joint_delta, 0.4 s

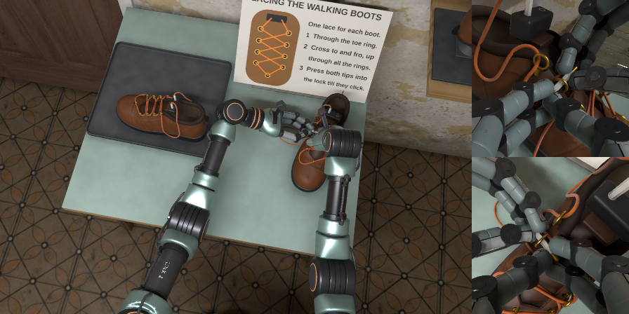R joints 71 -22 47 -2 -90 63, 741 23 884, 42 23 -88, 68 -72 13, 0, tips 0 -7 145, 12 7 147, -12 2 145. L joints 61 3 43 66 -80 33, 750 61 865, 30 -88 -37, -89 -39 22, 0, tips 0 2 146, 12 -5 148, -12 -2 146. Torso joints 490. Base. Camera 133 41 2144, 34 13 -93, 38 -93 1

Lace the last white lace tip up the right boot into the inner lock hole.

R499500502500499500500t500507497i500492497m500497499 L500499500499500500500t500496498i500507497m500503499 B500500500
